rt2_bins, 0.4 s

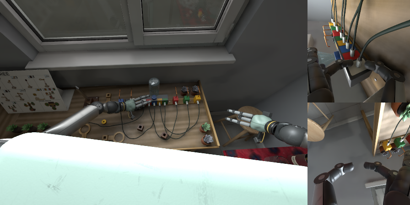R 430 -462 937, 62 12 -77, -3 99 13, 21, tips 0 -20 129, 23 102 129, 0 19 130, -23 103 129. L 501 123 804, 42 -76 -49, -14 48 -87, 24, tips 0 22 128, 23 -98 133, 0 -19 130, -23 -91 138. Base. Camera 118 7 1556, 48 6 -87, 12 -99 0

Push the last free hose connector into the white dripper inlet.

0 128 128 128 128 128 128 212 128 128 128 128 128 128 128 128 128 128 128 128 98 152 150 135 130 138 212 128 128 128 128 127 127 128 128 128 128 124 124 128 128 128
